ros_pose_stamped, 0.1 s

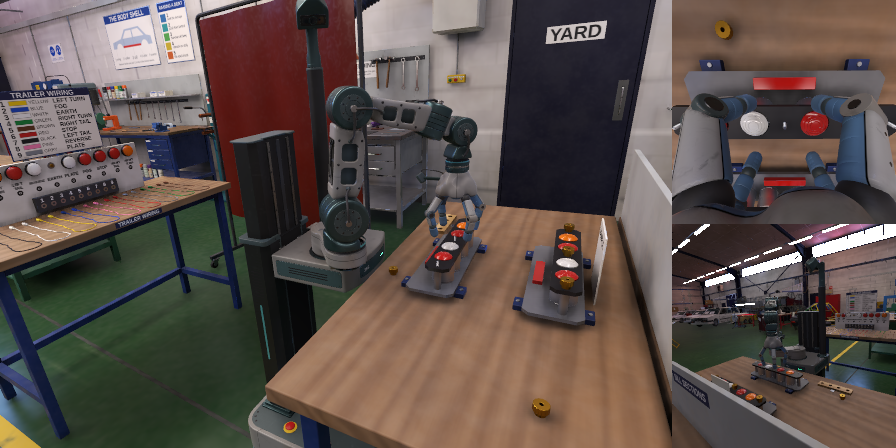R 404 70 122, 0 0 -100, 72 69 0, 101, tips 0 -60 158, 60 0 157, 0 60 158, -60 0 158. Base. Camera 625 -943 524, -48 81 -35, 87 48 -7
pose: {position: {x: 0.4043, y: 0.0704, z: 0.1223}, orientation: {x: 0.391, y: 0.920, z: 0.000, w: 0.000}}
gripper: {position: 0.1007}
thumb: {thumb_x: 0.0000, thumb_y: -0.0598, thumb_z: 0.1577}
index: {index_x: 0.0595, index_y: 0.0000, index_z: 0.1574}
middle: {middle_x: 0.0000, middle_y: 0.0598, middle_z: 0.1577}
ring: {ring_x: -0.0599, ring_y: 0.0000, ring_z: 0.1575}
base: {forward: 0.0000, left: 0.0000, turn_left: 0.000}

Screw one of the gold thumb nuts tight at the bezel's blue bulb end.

pose: {position: {x: 0.3936, y: 0.0636, z: 0.1284}, orientation: {x: 0.389, y: 0.921, z: 0.000, w: 0.000}}
gripper: {position: 0.0862}
thumb: {thumb_x: 0.0000, thumb_y: -0.0503, thumb_z: 0.1577}
index: {index_x: 0.0500, index_y: 0.0000, index_z: 0.1574}
middle: {middle_x: 0.0000, middle_y: 0.0503, middle_z: 0.1577}
ring: {ring_x: -0.0504, ring_y: 0.0000, ring_z: 0.1575}
